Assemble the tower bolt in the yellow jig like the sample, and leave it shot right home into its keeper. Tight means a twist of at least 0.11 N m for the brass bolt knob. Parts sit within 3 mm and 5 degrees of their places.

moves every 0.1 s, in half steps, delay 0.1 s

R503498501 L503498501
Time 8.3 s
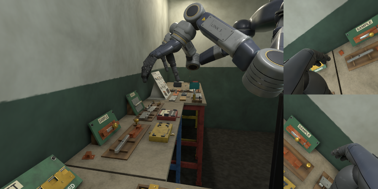C509 R521506514500600500400500508096t515488623i521606624m504606625r487607622l472604602e586495567 L520510423500600500600500493096t515512623i521394624m504394625r487393622l472396602e578502364

Rm500498500
Ri498500500m500481499r500489501l500498501
Ri496500500m500456485r500458494l502476507
Ri495500500m502445462r502436467l506446496
Rm502458456r503449447l507439468
Ri498500500m502482468r502476456l504462454
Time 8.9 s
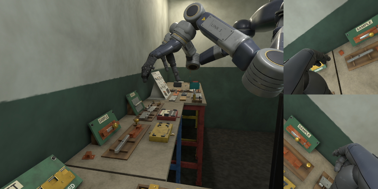C509 R521506514500600500400500508074t515488623i516605624m505548591r489543591l477551598e586495567 L520510424500600500600500493096t515512623i521394624m504394625r487393622l472396602e578502364

Rl502488463
Rm500499494l500500483
Rm500500496r500501495l501500494
Rr500500498
Rr500500498 Li501500500r500511501l500502501
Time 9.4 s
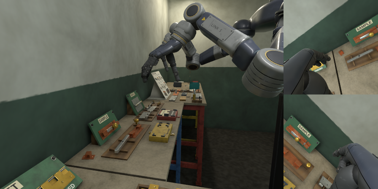C509 R521506514500600500400500508072t515488623i516605624m506544575r490540568l479539560e586495567 L520510424500600500600500493096t515512623i521394624m504394625r487393622l472396602e578502364

Rr500500499 Li502500500m501500500r500542494l502524507
Li502500500m502500500r502564467l506554496
Lr503552448l507561468
Lr502524456l504538454
Ll502512463
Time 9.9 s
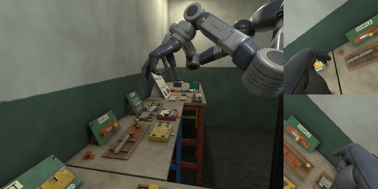C509 R521506514500600500400500508072t515488623i516605624m506544575r490540567l479539559e586495567 L520510424500600500600500493096t515512623i523394624m506394625r490461575l478462577e578502364

Lr500500495l500500483
Lr500499495l501500494
Lr500499496 B504501496
B514505487
B526509476
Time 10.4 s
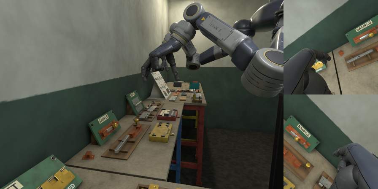C509 R521505515500600500400500509072t515488623i516605624m506544575r490540567l479539559e586495567 L518510425500600500600500491096t515512623i523394624m506394625r490460567l479461559e574502365

R492504498 B536511467
B542513462
B543513461
B539512464
B530509472
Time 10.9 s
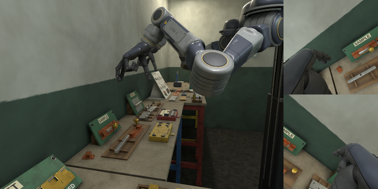C509 R505506528501600500403501523072t515488623i516605624m506544575r490540567l479539559e579495571 L489511440501600500597499477096t515512623i523394624m506394625r490460567l479461559e540502373

B517505483
hold
hold
hold
hold
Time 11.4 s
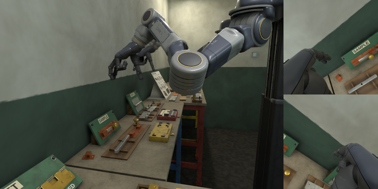C509 R505505532500600500403500526072t515488623i516605624m506544575r490540567l479539559e578495572 L487510443500600500597500475096t515512623i523394624m506394625r490460567l479461559e533502375

hold
hold
hold
hold
hold
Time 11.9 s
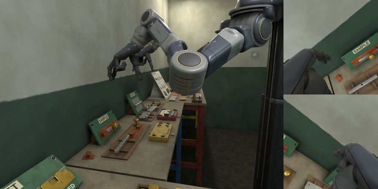C509 R504506532500600500403500526072t515488623i516605624m506544575r490540567l479539559e578495572 L486510444500600500597500475096t515512623i523394624m506394625r490460567l479461559e533502375

hold
R500502500 L500502500
R500516500e499516498 L500516500e498514501
R502532499e497532499 L502532499e498532501
R502540499e497542499 L503540501e498544501
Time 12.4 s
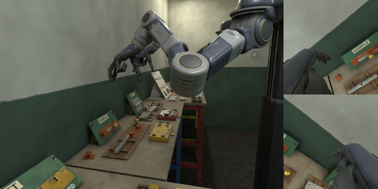C509 R504510532500600500403500526072t515488623i516605624m506544575r490540567l479539559e578499572 L486514444500600500597500475096t515512623i523394624m506394625r490460567l479461559e533506375

R502540499e499542498 L503540501e499542503
R504534500e499536498 L502534499e498536501
R504518500e498522501 L503518498e498522501
hold
L503498501
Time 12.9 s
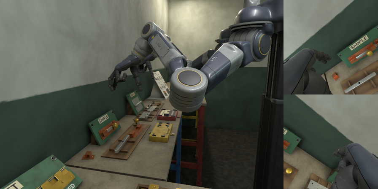C509 R504517532500600500403500526072t515488623i516605624m506544575r490540567l479539559e577506572 L486521443500600500597500475096t515512623i523394624m506394625r490460567l479461559e533513375

hold
hold
R502502499t500501500i500499500 L502502499t500499500i501502501m500501500
R499510491t500509501i500491501 L494510494500498500500t500491501i501512501m500509500
R499522482t500511501i500488501 L485522490500496500500t500488501i500514501m500512500
R495540468t500514500i499484496 L471540482500492500500t500486501i500512500m500512500
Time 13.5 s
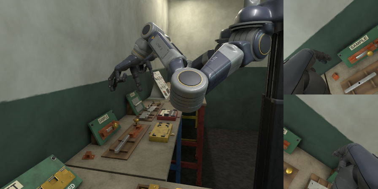C509 R504518531500600500403500526064t515493624i516599625m506544575r490540567l479539559e577508571 L485523443500600500597500476091t515507624i524402626m506399625r490460567l479461559e534515375

R491556454500502500500t500512494i500486489 L455558475500488500500t500489500i500510499m500512500
R488570444t500513487i500492492 L445570470500486500500t500490500i500511500m500512500
R487578438t500507491i500496492e484532470 L440576466501486502500t500488500i500512500m500512500e521526497
R488580437t500503494i500497494e485530467 L440578466499486503500t500487500i500511500m500512500e518522499
R488580437501502502500t500503496i500499500r500500499e485532463 L440578466499486503500t500490500i500505500m500505500e513522506
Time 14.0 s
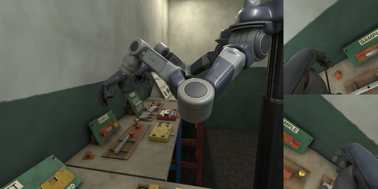C509 R500536517501600500404501527037t515511614i515582614m506544575r490540567l479539559e573516564 L470541436501600500599499487054t515489624i524421625m506418625r490460567l479461559e539522374

R488580437t500507495i500497501m500500498r500501498l500500499e484532461 L441578467501484502500t500497500i500504500m500505500e509520511
R488580437498502501500t500502499i500499500m500500499r500500499l500501500e484532458 L441578467500484500500t500498500m500503500
R488578440t500503501i501495497m500499498r500500498l500500499e484530458 L445576470498486501500t500498500i500503500r500500499
R490576443500502500500t500505501i501493497m500500497r500500497l500500498e484526458 L450570474499490503500t500498500i500501500
R491572454t500507499i501492497l501500497e489522462 L463560480501492502500t500495499i500503499m500503499
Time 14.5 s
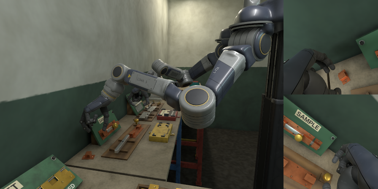C509 R496559500500600500404501528030t515516611i516578612m506544573r490540565l479539559e569524552 L454563427501600499600499500040t515481624i524427625m506425625r490460566l479461559e540526377

R494566462t500505499i500496499m500500497r500500497 L475548485t500499500i500499500m501501500
R496554474t500494498i499507500m500500503r500500502l500500502 L484530493t500501500
R500544484t500492499r500500502 L494516497
R500530493 L499506498
R502518496r500500502
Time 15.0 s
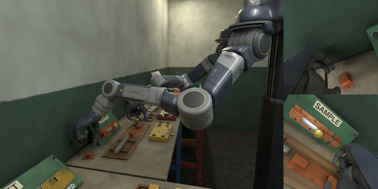C509 R494574491501600500404501529031t515515609i515579610m506544573r490540565l478539559e569529546 L448573424501600500600499503039t515480624i524426625m507426625r490460566l479461559e540528379

R502508499
hold
hold
R503498501
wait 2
R503498501 L504498502
R504496502 L504496502
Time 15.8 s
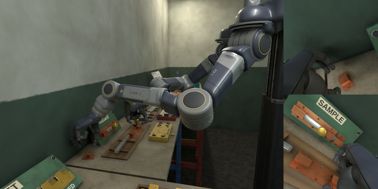C509 R494576491500600500404500529034t515513609i515580610m506544574r490540566l478539559e569530546 L448573423501600500600499503039t515481624i524426625m507426625r490460566l479461559e540528379

hold
hold
hold
R501504497 L502504503
R499510491 L501512509
R497518488 L500524512
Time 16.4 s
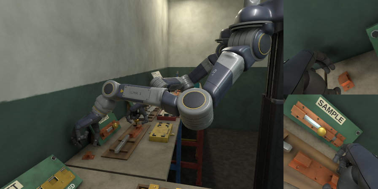C509 R494577491500600500404500529034t515513609i515580610m506544574r490540566l478539559e569530545 L448574424501600500600499503039t515481624i524426625m507426625r490460566l479461559e540528380

R496524489e493500488 L499532510499500503500
R496532489e495502487 L500534507
R497534490e497506488 L501530502
R500530496e501508490 L503520501
R503524498e503506494 L503510501
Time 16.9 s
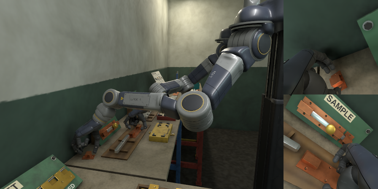C509 R493585488500600500404500529034t515513609i515580610m506544574r490540566l478539559e568531542 L448582426500600500600500503039t515481624i524426625m507426625r490460566l479461559e541531382

R504516500
R501508502
hold
L501500502
R503506501500500500500t501505497i501495497 Lt500495500i500505500m500505500
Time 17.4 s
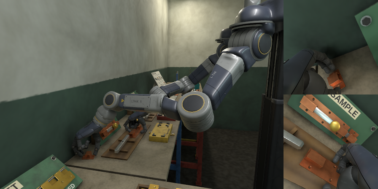C509 R493587487500600500404500529034t515513609i515580610m506544574r490540566l478539559e568532541 L448583426499600500600501503039t515481624i524426625m507426625r490460566l479461559e541531383

Ri501495498
Rt501505498 Li500505500m500505500
Rt501506500i500499500 Lt500496500i500505500m500505500
Lt500496500i500505500m500505500
Rt500503500i500501500 Lt500496500i500505500m500505500
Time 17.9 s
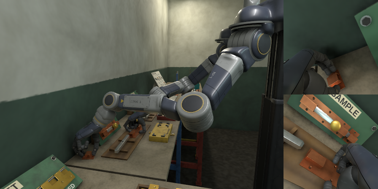C509 R493588487500600500404500529025t517520607i516576607m506544574r490540566l478539559e569532541 L448583426499600500600501503027t515475624i524433625m507433625r490460566l479461559e541531383

Rt500500499i501497499 Lt500496500i500505500m500505500
Rt500504498i501492498m500500498r500500497l501500498 Lt500496500i500505500m500505500
Rt500508498i502488497m500500497 Lt500496500i500505500m500505500
Rt500510497r500500497l501501497 Lt499500500i500501500m500501500
Ri502488497m500500497r500500497 Lt500492498i499503499m499503498r500500499l500500499
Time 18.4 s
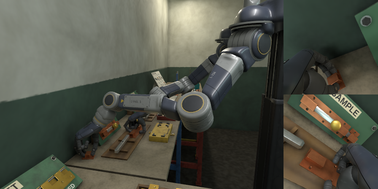C509 R493588487500600500404500529025t516520607i517575607m506544572r490540564l479539557e569532541 L448583426499600500600501503017t515471625i524439626m507439626r490460566l479461559e541531383

Rm500500497r500500497l501500498 Lt501484495i499506497m499507496r500500497l500500498
Rm500500497r500500497l500500498 Lt502479493i498509497m499509496l501500497
Rt501511497m500500497r500500497l500500498 Lr500500497
Li498510497m499510496r500500497l501499497
Rm500500497r500501497l500501498
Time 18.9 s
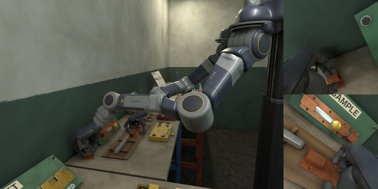C509 R493588487500600500404500529025t517519607i517575607m506544567r490540560l479540554e569532541 L448583426499600500600501503015t515469624i523439625m506439625r490460563l479461556e541531383

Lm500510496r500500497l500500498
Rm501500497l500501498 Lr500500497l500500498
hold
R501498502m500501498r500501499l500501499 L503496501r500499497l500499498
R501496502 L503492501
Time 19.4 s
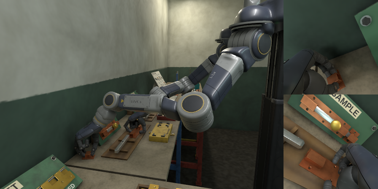C509 R493588487500600500404500529025t517519607i517575607m507544564r490541557l478541551e569532541 L448583426499600500600501503014t515469624i523440625m507440625r490460559l479460553e541531383

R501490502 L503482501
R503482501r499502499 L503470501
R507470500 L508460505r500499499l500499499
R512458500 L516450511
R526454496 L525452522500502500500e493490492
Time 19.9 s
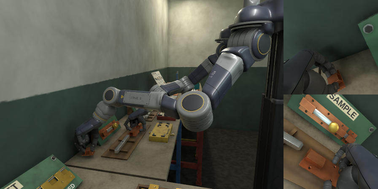C509 R493583487500600500404500529026t517519607i517575608m506545563r490543556l478542551e568531542 L449576427499600500600501503014t515469624i523440625m507440625r490459557l478459551e540529381

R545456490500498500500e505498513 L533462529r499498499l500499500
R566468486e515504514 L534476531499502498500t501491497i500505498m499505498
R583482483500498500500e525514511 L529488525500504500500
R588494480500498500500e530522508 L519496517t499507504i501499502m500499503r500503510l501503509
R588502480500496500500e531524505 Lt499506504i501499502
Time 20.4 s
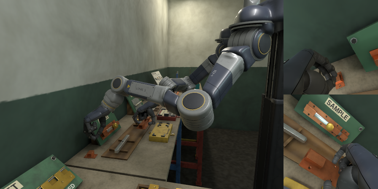C509 R509575484500600500404500527026t517519607i517575608m506545563r490543556l478542551e574534546 L456569433499600500600501500000t516456620i523447623m505448622r490457556l478458551e541529380

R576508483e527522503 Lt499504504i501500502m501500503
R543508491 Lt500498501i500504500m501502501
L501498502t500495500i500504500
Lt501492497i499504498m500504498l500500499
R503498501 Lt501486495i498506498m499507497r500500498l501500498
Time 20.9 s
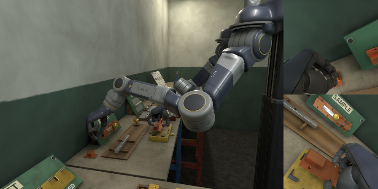C509 R522577481499600500403499526026t517519607i517575608m506545563r490543556l478542551e578537546 L456569434499600500600501500000t515459625i524448625m507448626r490460566l479461560e541530381

L502498499t501491496i499502498m499503497
R506500499 L501500497500502500500t500506500i501492501m500491500r500500499l500500499
R511502498 L498504497t500520501i501483501m501484501r500500501l500500501
R513504499 L494506494500504500500t500524501i501483501m500480501r500500502
R515506498 L492508491500506500500t500518501i500484500m500484501
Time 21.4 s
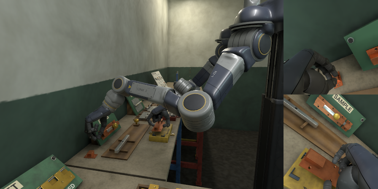C509 R523577481500600500403500526026t517519607i517575608m506545563r490543556l478542551e579538546 L455570433500600500600500499014t515468624i524438626m507438625r490460565l479461559e541529380

R516508495 L491508489500506500500m499491500l500500501
R512506497 L489510490500506500500
R509502499 L489510490500506500500
R507500500 L489510490500508500500
L489510490500508500500
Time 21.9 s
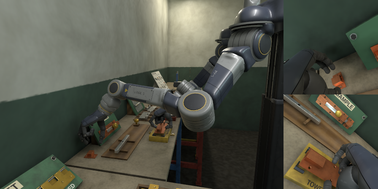C509 R526579480500600500403500526026t517519607i517575608m506545563r490543556l478542551e580539546 L452573430500600500600500493040t515481625i524426626m506426626r490460566l478461560e541529380

L492512491500506500500
L493514492500504500500
L497518495
L499522498500502500500
L500524500
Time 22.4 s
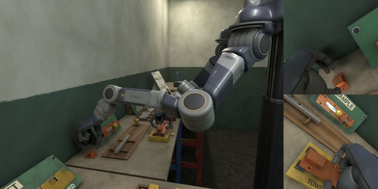C509 R526579480500600500403500526026t517519607i517575608m506545563r490543556l478542551e581539546 L450578428501600500599499488040t515481625i524426626m506426626r490460566l478461560e541529380

L503524501
L503518501
L503510501
L503504501
hold
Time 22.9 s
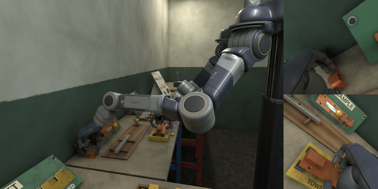C509 R526579480500600500403500526026t517519607i517575608m506545563r490543556l478542551e580539546 L450583428501600500599499488040t515481625i524426626m506426626r490460566l478461560e542531381

hold
Lt500493500i500506500m500506500
hold
Lt500493500i500506500m500506500
Lt500494500i500506500m500506500
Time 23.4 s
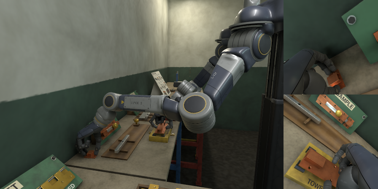C509 R526579480500600500403500526026t517519607i517575608m506545563r490543556l478542551e580539546 L450583428501600500599499488027t515474625i524431626m506432626r490460566l478461560e542531381

Lt500495500i500506500m500506500
Lt500495500i500506500m500506500
Lt500495500i500506500m500506500
Lt500499500i500506500m500501500
Lt500493498i499503499m500503498l500500499
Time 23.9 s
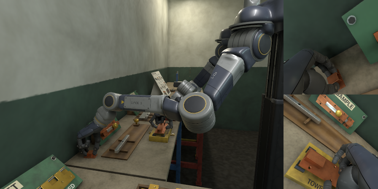C509 R526579480500600500403500526026t517519607i517575608m506545563r490543556l478542551e580539546 L450583428501600500599499488017t515471625i524439626m506438626r490460566l478461560e542531381

Lt501485495i498505498m500506497r500500497l501500498
Lt502477492i498508497m500509496l501500497
Li498509496r500500497
Li499511496m499511496r500500497l501499497
Lr500500497
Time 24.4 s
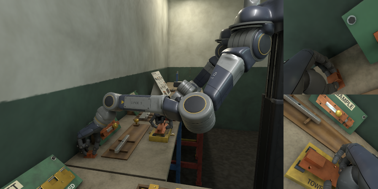C509 R526579480500600500403500526026t517519607i517575608m506545563r490543556l478542551e580539546 L450583428501600500599499488014t515468624i524438625m506438626r490460562l479461556e542531381

Lr500500497l501500498
Lr500500497l500500498
hold
Lr500499497l500500498
R500502500 L503492501
R500506500 L503482501l500499498
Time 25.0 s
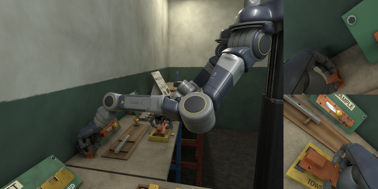C509 R526579480500600500403500526026t517519607i517575608m506545563r490543556l478542551e580539546 L450583428501600500599499488014t515468624i524439625m506439626r490460558l479460553e542531381

R500510500 L503464501e492486491
R501512502503500501500 L509450507m500511495r500499499e491482489
R501510502 L521446520500502500500e495488491
R501508502500500500500t501508498i501492497 L538450536t502479493r500498499l500499499e500496496
R503502501t500502499i500498499 L557466552498502501500e506508503
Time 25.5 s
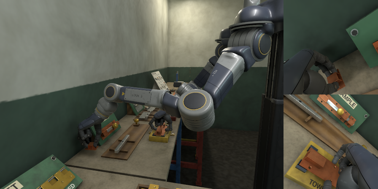C509 R525583480500600501403499526026t517519607i517575608m506545563r490543556l478542551e581540546 L452572431500600500599500487014t515468624i524439625m507439626r490459556l478459551e541528379

R503498501t499499500i500501500 L572484567500504500500e511518510
R503494501t499498501i500503500 L578496573500504500500e511522514
R503490501t500496502i500504500 L578498573500504500500e509522520
R503492501t499494504i499507505m500499504r500499502l500499501 L578500573e507520524
R501494502t499495504m500498507r500498506l501498505 L572500567499504498500e503514524
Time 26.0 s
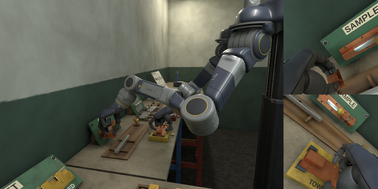C509 R525581480500600501403500526030t517516608i517578608m506545563r490543556l478542551e581539546 L472569449500600500599500484014t515468625i525439625m507439626r490457556l478458550e544534383

R501496502i499503504m500498507r500499504l500499503 L556498551e498510520
Ri499500501m500500506r500497504l501499506 L535498532500502500500e498506513
Rm500501505r500498504 L518498515
Rl501499504
Rm500500502
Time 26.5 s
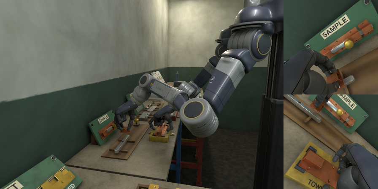C509 R525581480500600501403500526036t515512612i515582613m506544573r490539563l479540558e580539546 L482569459500600500598500482014t515468625i525439625m507439626r490457556l478458550e544536386

Rr500501502
hold
hold
R503494501
R502484499
R500470500 Lt503479493r499499500
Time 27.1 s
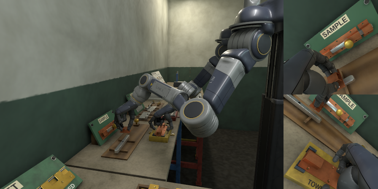C509 R525580480500600501403500526036t515512612i515582613m506544574r490540566l479539559e580539545 L482569459500600500598500482014t515468625i525439625m507439626r490457556l478458550e544536386

R501456502500498500500e482486506
R497448506500490500500
R489448513500480500500
R479458524500470500500
R473474532500460500500
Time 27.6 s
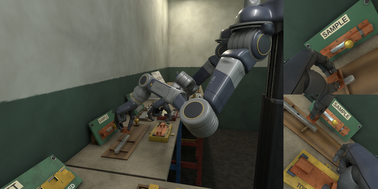C509 R522567483500600501401500512036t515512612i515582613m506544574r490540566l479539559e577534551 L482569459500600500598500482014t516468625i525439625m507439626r490457556l478458550e544536386

R469486537498452501500e522460564
R467494538498450501500
R467498538499448498500
R466498536499448498500
R464498538500448500500
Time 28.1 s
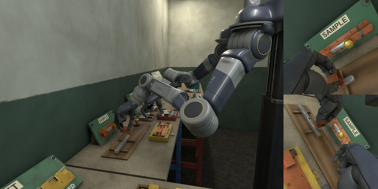C509 R513566493501600500406501465036t515512612i515582613m506544574r490540566l479539559e582522566 L482569459500600500598500482014t516468625i525439625m507439626r490457556l478458550e544536386

R467500538500448500500
R467500538498448501500 L508500505
R467498538498450501500 L517500513
R466498536500448500500 L533498529500502500500
R467498534500448500500 L552498548
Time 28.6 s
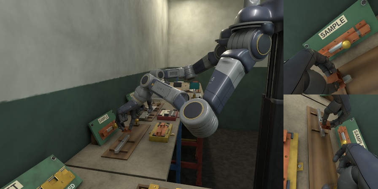C509 R503566504501600500433501425036t515512612i515582613m506544574r490540566l479539559e580513571 L486569462500600500598500482014t516468625i525439625m507439626r490457556l478458550e544537387

R468500535498448501500e465490481 L566498561500504500500
R468502535498448501500 L576498569
R468502533500456500500 L579500571500504500500e487504549
R473504530500466500500 L580500573500504500500e485502553
R481506523501478502500 L579498571500504500500e487500561
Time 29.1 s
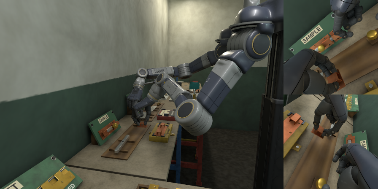C509 R493566513501600500470500405036t515512612i515582613m506544574r490540566l479539559e570511564 L505569481500600500598500478014t516468625i525439625m507439626r490457556l478458550e542539400

R488506514501490502500 L582498572500504500500e490500566
R495504508500496500500 L579500571500504500500e492498570
L576502569502504499500e495496570
R502498499 L566506561502504499500
L554514547
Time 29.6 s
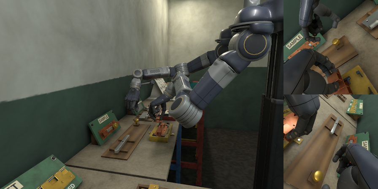C509 R491568516501600499475499403036t515512612i515582613m506544574r490540566l479539559e568510562 L526570500500600500597500475014t516468625i525439625m507439626r490457556l478458550e541539418

L537516531
L521514516
L508508505
hold
hold
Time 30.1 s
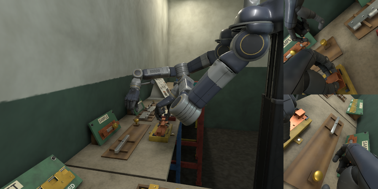C509 R491568516501600499475500403036t515512612i515582613m506544574r490540566l479539559e568510562 L531573505500600500597500475014t516468625i525439625m507439626r490457556l478458550e543539423

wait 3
R502498496 L502500496
hold
hold
L501498497
Rt500499501i500501502m500500501
Rt501494507i501507508m499501514
